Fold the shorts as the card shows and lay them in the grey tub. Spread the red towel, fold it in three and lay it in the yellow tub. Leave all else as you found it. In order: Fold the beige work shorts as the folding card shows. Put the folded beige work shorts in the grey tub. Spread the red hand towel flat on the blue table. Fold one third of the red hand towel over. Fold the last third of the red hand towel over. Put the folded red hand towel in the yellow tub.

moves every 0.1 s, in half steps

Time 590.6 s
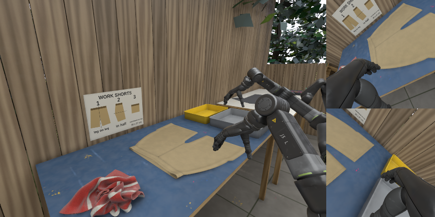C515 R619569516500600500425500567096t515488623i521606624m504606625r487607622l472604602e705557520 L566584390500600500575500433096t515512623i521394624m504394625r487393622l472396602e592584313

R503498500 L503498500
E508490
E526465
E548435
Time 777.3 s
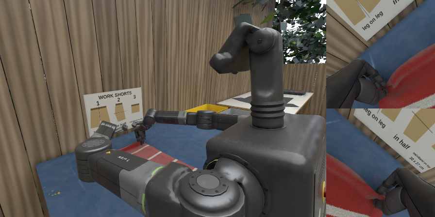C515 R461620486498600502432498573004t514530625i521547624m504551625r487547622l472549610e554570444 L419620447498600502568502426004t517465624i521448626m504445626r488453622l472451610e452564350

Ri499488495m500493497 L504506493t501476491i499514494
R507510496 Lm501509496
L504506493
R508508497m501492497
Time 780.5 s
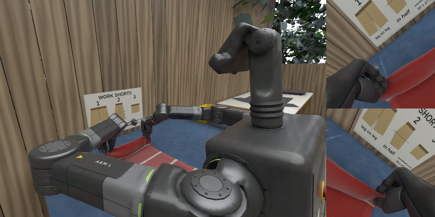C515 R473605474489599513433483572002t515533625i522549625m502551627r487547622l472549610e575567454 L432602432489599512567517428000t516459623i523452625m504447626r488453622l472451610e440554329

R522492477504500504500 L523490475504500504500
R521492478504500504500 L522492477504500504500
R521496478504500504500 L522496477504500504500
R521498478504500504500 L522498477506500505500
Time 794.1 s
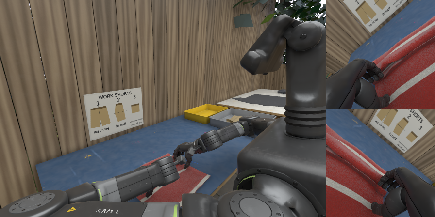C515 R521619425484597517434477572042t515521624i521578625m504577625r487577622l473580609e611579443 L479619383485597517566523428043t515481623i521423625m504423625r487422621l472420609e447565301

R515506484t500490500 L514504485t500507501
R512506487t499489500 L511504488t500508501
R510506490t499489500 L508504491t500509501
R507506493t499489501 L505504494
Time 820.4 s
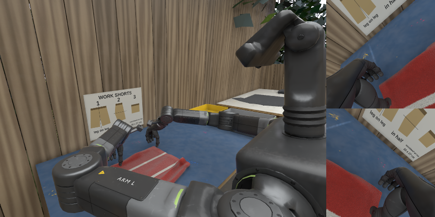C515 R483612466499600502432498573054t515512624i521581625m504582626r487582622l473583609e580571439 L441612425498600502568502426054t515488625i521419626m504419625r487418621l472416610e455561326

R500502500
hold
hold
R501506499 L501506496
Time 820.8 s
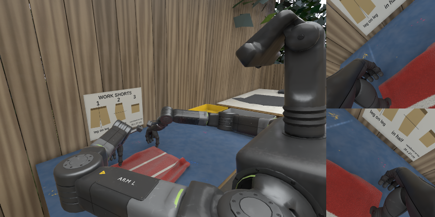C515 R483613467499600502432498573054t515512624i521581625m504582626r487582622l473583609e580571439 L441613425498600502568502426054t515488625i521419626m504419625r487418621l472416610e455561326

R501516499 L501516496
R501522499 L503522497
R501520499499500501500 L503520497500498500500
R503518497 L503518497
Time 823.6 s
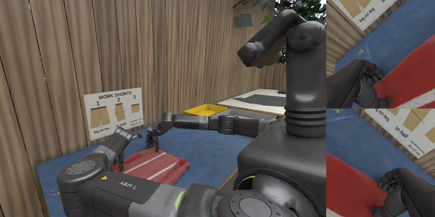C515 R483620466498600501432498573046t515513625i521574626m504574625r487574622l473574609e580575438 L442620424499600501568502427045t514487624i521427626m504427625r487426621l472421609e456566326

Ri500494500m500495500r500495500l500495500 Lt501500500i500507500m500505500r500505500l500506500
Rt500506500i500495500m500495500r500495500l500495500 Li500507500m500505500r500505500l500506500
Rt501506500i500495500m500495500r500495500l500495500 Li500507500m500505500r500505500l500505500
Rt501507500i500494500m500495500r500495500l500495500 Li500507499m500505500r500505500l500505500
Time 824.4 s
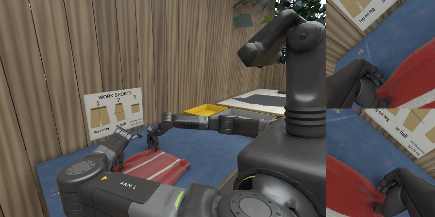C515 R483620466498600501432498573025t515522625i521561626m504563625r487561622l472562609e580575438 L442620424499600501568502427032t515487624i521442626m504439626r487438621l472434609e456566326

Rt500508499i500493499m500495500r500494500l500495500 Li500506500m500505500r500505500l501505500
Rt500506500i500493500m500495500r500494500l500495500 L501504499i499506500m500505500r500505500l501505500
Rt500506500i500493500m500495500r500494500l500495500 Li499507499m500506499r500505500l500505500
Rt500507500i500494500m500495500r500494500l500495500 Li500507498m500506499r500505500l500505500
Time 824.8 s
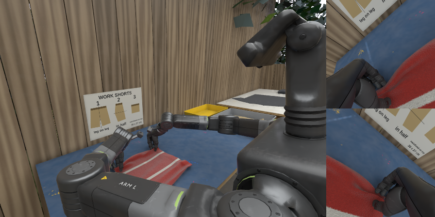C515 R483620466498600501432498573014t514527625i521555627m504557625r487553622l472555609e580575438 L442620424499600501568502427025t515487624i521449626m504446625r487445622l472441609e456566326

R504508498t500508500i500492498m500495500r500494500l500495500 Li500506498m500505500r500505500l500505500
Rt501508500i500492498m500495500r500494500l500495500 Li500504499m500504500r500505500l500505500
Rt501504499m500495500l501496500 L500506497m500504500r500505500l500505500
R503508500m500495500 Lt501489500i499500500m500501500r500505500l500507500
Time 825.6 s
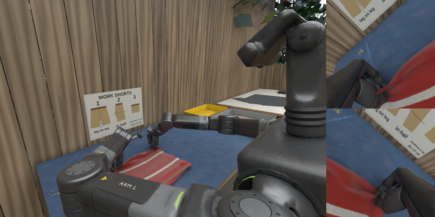C515 R483620466498600501432498573003t514532625i521549625m504551625r487547622l473549609e580575438 L442620424499600501568502427007t516475624i521453624m505452625r487453622l472451609e456566326

R503506500t504531488i498486494 Lt502474492m500508497
Lt502474492
R503506500 Lt502473492
R501508499t504530488m501492496 Lt502472492
Lt502472491
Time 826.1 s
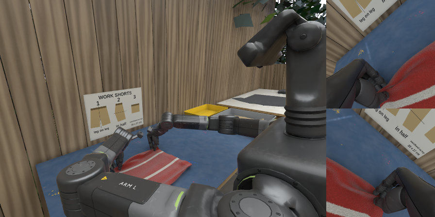C515 R483620466498600501432498573002t515533625i525548625m503551625r487547622l473549609e580575438 L442620424499600501568502427006t515474624i521453625m503453625r487453622l472451609e456566326

hold
Lt502472491
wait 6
R501506499
hold
hold
R501508499
L500504497
hold
hold
hold
R503506500 L500506500
hold
hold
R503502497 L500500497
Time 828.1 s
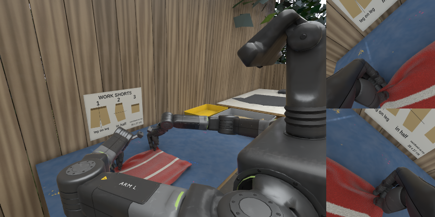C515 R483620466498600501432498573002t515533625i525548625m503551625r487547622l473549609e580575438 L442620424499600501568502427006t515473624i521452625m503453625r487453622l472451609e456566326

R503496497 L501494496
R504486496501500501500 L503486494501500501500
R507474493 L504474493
R510462493503500503500m501491496 L507462493503500503500
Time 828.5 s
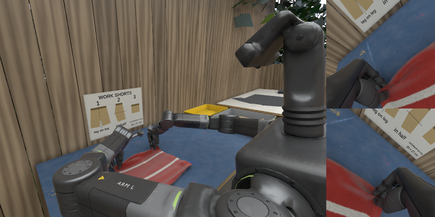C515 R483618466498600502432497573002t515533625i525548625m503551625r487547622l473549609e581575439 L442618424498600502568503427005t515473624i521452625m503453625r487453622l472451609e455565325

R511456491 L508456491
R511454488503500500500t503531488 L508454488503500503500
R509454487503500500500 L510452490
R510452490503500503500 L510452490501500501500
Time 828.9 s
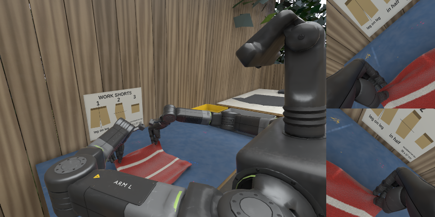C515 R485609464497600504432495573001t515533625i525548625m503551626r487547622l473549609e583571440 L444609422496600504568505427005t515473624i521452625m503453625r487453622l472451609e454561323

R512450490503500503500 L510450490501500501500
R512452487 L509452487503500503500e495474490
R511452485501500501500 L511452488
R512452487503500503500 L511454488503500503500
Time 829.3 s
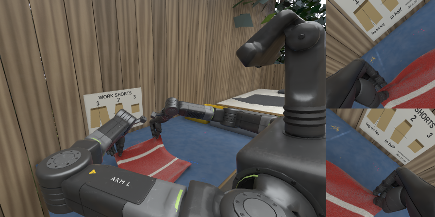C515 R488597461495600506432492573001t515533625i525548625m503551626r487547622l473549609e585567442 L446597420495600506568508427005t515473624i521452625m503453626r487453622l472451609e453556320

R514454488504500504500e510478507 L511452488503500503500
R512454487504500504500 L512452487503500503500
R514452485504500504500 L514452485504500504500
R515452484504500504500 L512454484504500504500
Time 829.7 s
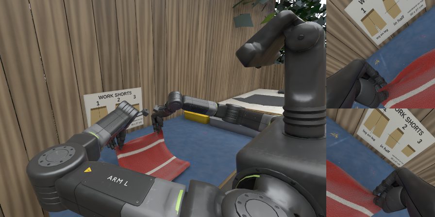C515 R490587459491599509433487573001t515533625i525548625m503551626r487547622l473549609e588563443 L448588417492599509568512427005t515472624i522452625m503453626r487453622l472451609e452552318

R515454484504500504500 L512452484504500504500
R515452484504500504500 L514452485504500504500
R516452482504500504500 L514454485504500504500e498478487
R516458482503500503500 L514456485504500504500e500474489
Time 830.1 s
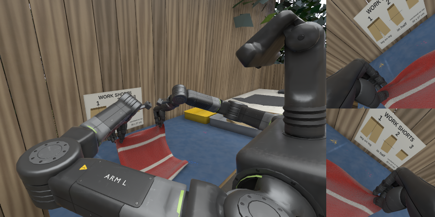C515 R493578455488599512433483572001t515533625i525548625m503551626r487547622l473549609e590560444 L450578414489599512567517428005t515472624i522451625m503453626r487453622l472451609e451548315

R515460484503500503500 L514460485504500504500
R512466487503500503500 L512466487503500503500
R510472490503500503500 L510472490503500503500
R508480491 L507480493
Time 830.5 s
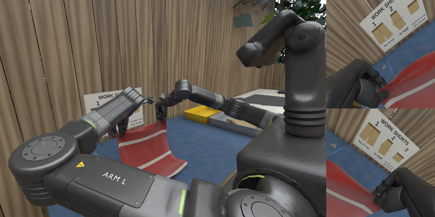C515 R495571453486598515434480572001t515533625i525548625m503551626r487547622l473549609e591557444 L452571412486598515567520428005t515472624i522451625m503452626r487453622l472451609e451544313

R505484494503500500500 L505486494
L504492496
R501496496
hold
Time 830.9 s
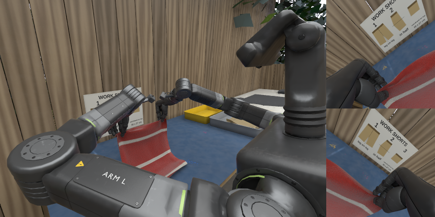C515 R496570453487598515434480572001t515533625i525548625m503551626r487547622l473549609e591556444 L453570412486598515567520428005t515472624i522451625m503452626r487453622l472451609e451543313

hold
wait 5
R504490496501500501500 L504490496501500501500
R507482493 L507482493503500503500
R512472490502500504500 L511470488503500503500
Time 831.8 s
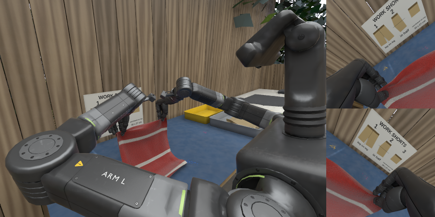C515 R497568452486598516434479572001t515533625i525548625m503551626r487547622l473549609e591556444 L454568411485598516567522429005t515472624i522451625m503452626r487453622l472451609e451543312

R517462485503500506500e507480501 L514462485503500503500
R519450482504500504500e510474501 L516450482504500504500
R519442480506498505500e506472500 L519442480506500505500
R521438478506498505500 L521438478506500505500
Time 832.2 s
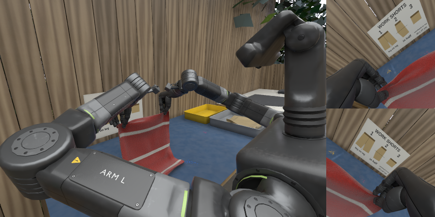C515 R500557448482596519434473571001t515534625i525548625m503551626r487547622l473549609e594551444 L457557408482596520566526429005t515471624i522451625m503452626r487453622l472451609e451538310

R519440480504500504500 L518442481506500505500
R516438482506500505500 L518438484506502505500e505470491
R516438482506500505500 L515438484506500505500e508468491
R515438484506500505500 L515436484506500505500e510468495
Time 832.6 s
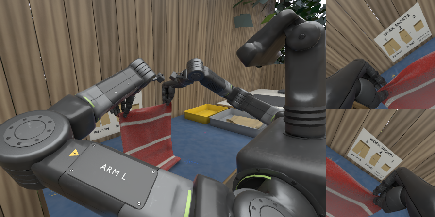C515 R504544445478595523436468570001t515534625i525548625m503551626r487547622l473549609e594545444 L460544404478595524564532431005t515471624i522451625m503452626r487453622l472451609e452532308

R514440485506500505500 L514438485506500505500
R511436488506500505500 L511436488506500505500
R511436488506500505500 L510438490506500505500
R510438490506500505500 L510438490506500505500
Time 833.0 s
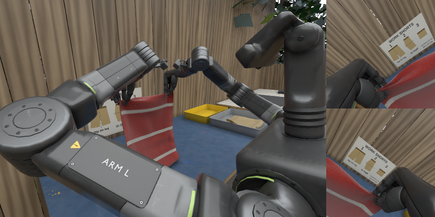C515 R505531443474593527437462568001t515534625i525548625m503551626r487547622l473549609e594539443 L462531402475593528563538432005t515471624i522451625m503452626r487453622l472451609e454527307

R510436490506500505500 L510436490506500505500
R508436491506500505500e500466492 L508436491506500505500
R507438493506500505500e502464489 L507438493506500505500
R507444496506500505500e498472490 L507442493506500505500
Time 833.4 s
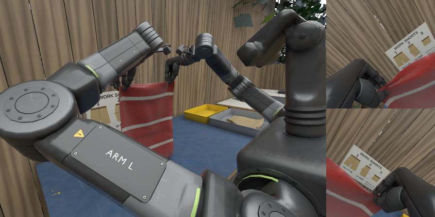C515 R507518441471590531439457566001t515534625i525548625m503551626r487547622l473549609e593531440 L463518401471590532561543433004t515471624i522451625m503452626r487453622l472451609e457521307

R506456497504500504500e496484493 L504456496503500506500
R503464497504500504500e496484493 L503466497504500504500
R503476497i494486493 L503478497503500503500
R503488497 L501486496
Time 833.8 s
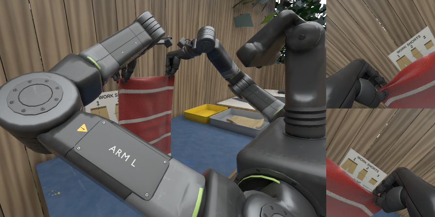C515 R507512441469589533440455565001t515534625i524548625m503551626r487547622l473549609e593528439 L464512401469589534560546434004t515471624i522451625m503452626r487453622l472451609e459518308

R503494497
hold
Rt503530488m502490495
hold
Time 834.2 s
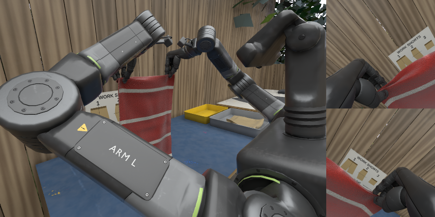C515 R507512441469589533439455565001t515535625i525549625m503552626r487547622l473549609e592528439 L463512401469589534560546434004t515471624i522451625m503452626r487453622l472451609e459518308

hold
hold
hold
B496497500
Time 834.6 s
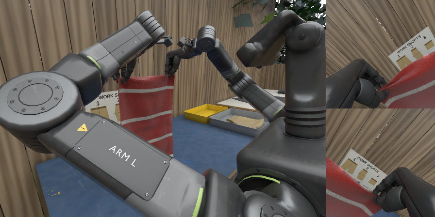C515 R507512441469589533440455565001t515535625i525549625m503552626r487547622l473549609e592528439 L463512401469589534560546434004t515471624i522451625m503452626r487453622l472451609e459518308

B489492500
B480486500
B471480500
B463475500
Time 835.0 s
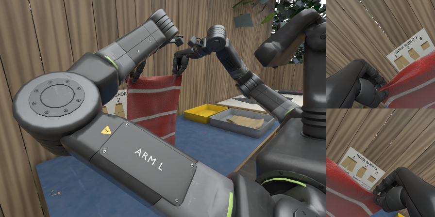C515 R518512438469589533439455565001t515535625i525549625m503552626r487547622l473549609e602528437 L475512398469589534560546434004t515471624i522451625m503452626r487453622l472451609e468518305

B457471500
B453468500
B448464501
B446462501
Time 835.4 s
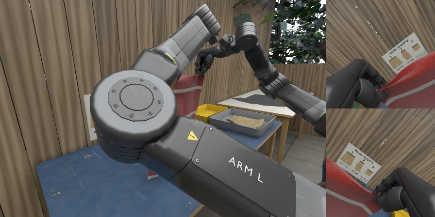C515 R540512433469589533439455565001t515535625i525549625m503552626r487547622l473549609e625528431 L496512393469589534560546434004t515471624i522451625m503452626r487453622l472451609e492518300

B444461500
B445462500
B446463500
B449465500
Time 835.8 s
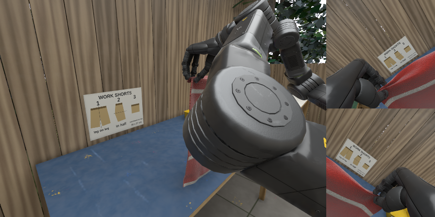C515 R572512426469589533439454565001t515535625i525549625m503552626r487547622l473549609e654528425 L529512386469589533560546434004t515471624i522451625m503452626r487453622l472451609e520518294

B454469500
B459472500
B466476500
R497498497 B474482500
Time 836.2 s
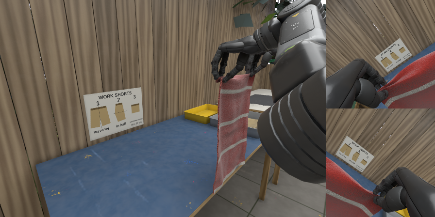C515 R592512422468589533440454565001t515535625i525549625m503552626r487547622l473549609e675528420 L549511381469589533560546434004t515471624i522451625m503452626r487453622l472451609e542518289

B483488500
B491494500
hold
hold
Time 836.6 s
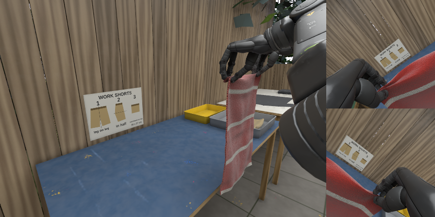C515 R595512421469589533439454565001t515535625i525549625m503552626r487547622l473549609e681528419 L552512380469589533560546435004t515471624i522451625m503452626r487453622l472451609e547518288

hold
hold
hold
hold
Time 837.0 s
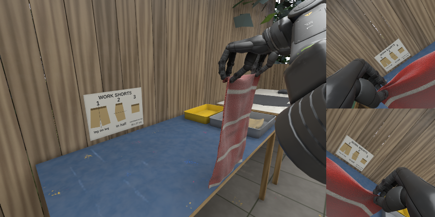C515 R595512421469589533439454565001t515535625i525549625m503552626r487547622l473549609e681528419 L552512381469589534560546434004t515471624i522451625m503452626r487453622l472451609e547518288

hold
hold
L501498499
hold
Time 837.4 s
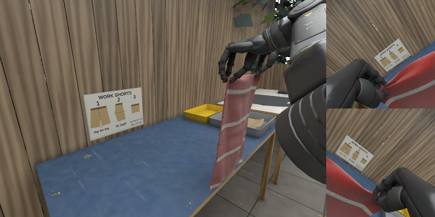C515 R595512421469589533439455565001t515535625i525549625m503552626r487547622l473549609e681528419 L552512381469589533560546434004t515471624i522451625m503452626r487453622l472451609e547518288

hold
hold
R503496497
hold
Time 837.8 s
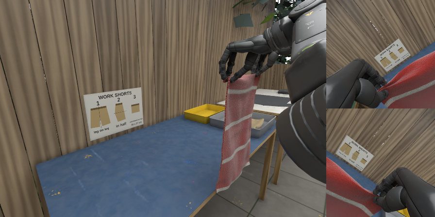C515 R595512421469589533439455565001t515535625i525549625m503552626r487547622l473549609e681528419 L552512380469589533560546434004t515471624i522451625m503452626r487453622l472451609e547518288

hold
hold
hold
hold
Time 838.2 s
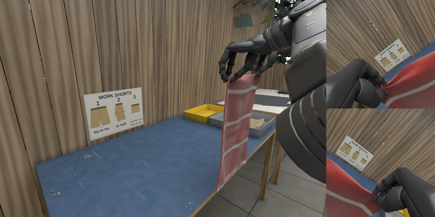C515 R595512421469589533439455565001t515535625i525549625m503552626r487547622l473549609e681528419 L552512381469589533560546434004t515471624i522451625m503452626r487453622l472451609e547518288

hold
hold
hold
hold
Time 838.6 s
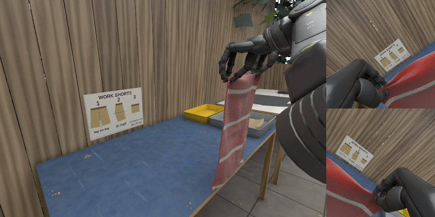C515 R595512421469589533439455565001t515535625i525549625m503552626r487547622l473549609e681528419 L552512381469589533560546434004t515471624i522451625m503452626r487453622l472451609e547518288

hold
hold
hold
hold
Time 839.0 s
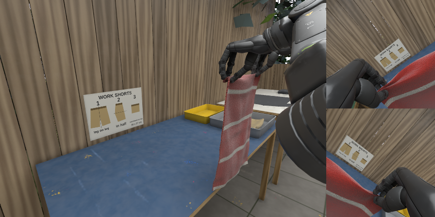C515 R595512421469589533439455565001t515535625i525549625m503552626r487547622l473549609e681528419 L552512381469589533560546434004t515471624i522451625m503452626r487453622l472451609e547518288

hold
hold
hold
hold
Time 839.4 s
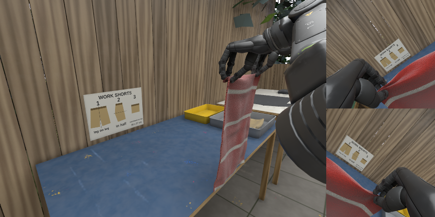C515 R595512421469589533439455565001t515535625i525549625m503552626r487547622l473549609e681528419 L552512381469589533560546434004t515471624i522451625m503452626r487453622l472451609e547518288

hold
R501502499 L501502499
R501506499 L501506499
R501512499 L500510497
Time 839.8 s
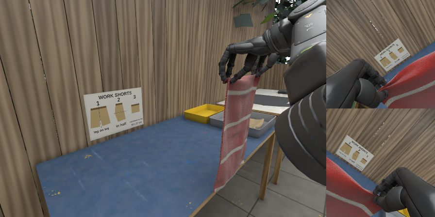C515 R595513421469589533439454565001t515535625i525549625m503552626r487547622l473549609e681528419 L552513381469589533560546435004t515471624i522451625m503452626r487453622l472451609e547518288

R501516499499500499500 L500514497
R501520499 L501520499499500499500
R501526499499500499500 L501526499
R501532499499500499500 L501534499499500499500
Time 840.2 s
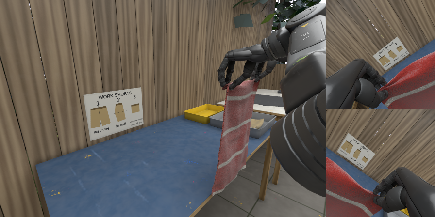C515 R595517421469590532439456566001t515535625i525549625m503552626r487547622l473549609e681531420 L552517381470589533561545434004t515471624i522451625m503452626r487453622l472451609e546521287

R500536500499500499500 L501536499499500499500
R500542500497500497500 L500542500497500497500
R500546500 L499546501497500497500
R499550501497500497500 L499550501497500497500e490520493
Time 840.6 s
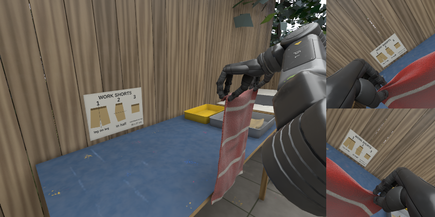C515 R595528421471591531438458566001t515535625i525549625m503552626r487547622l473549609e683536422 L551528381471591531561542433004t515471624i522451625m503452626r487453622l472451609e543525287

R499554501497500497500e507524507 L499552501497500497500
R499554501498500496500 L499552501497500497500
R499552501498500496500 L499554501497500497500
R497556503496500496500 L497556500497500497500
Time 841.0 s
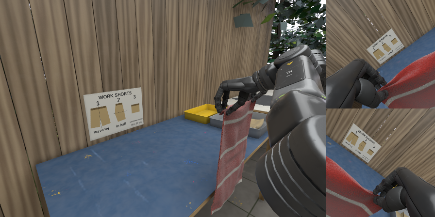C515 R594540422474592529437461567001t515535625i525549625m503552626r487547622l473549609e684542424 L551540382473592529562540432004t515471624i522451625m503452626r487453622l472451609e541530286

R495554506494500495500 L497556503497500497500
R492552506494500495500 L495554506496500496500
R492554509494500495500 L495554506494500495500
R490552510494500495500 L493552507494500495500
